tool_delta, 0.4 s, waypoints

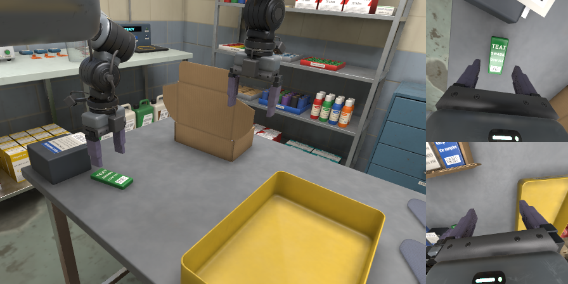R 109 218 650, 0 100 0, 85 0 -53, 94. L -243 370 630, 0 100 0, 42 0 91, 71. Base. Camera 451, 3 45 89, 100 -7 0

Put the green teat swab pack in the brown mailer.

R500499500500500500501 L499496543500500496500 B500500500
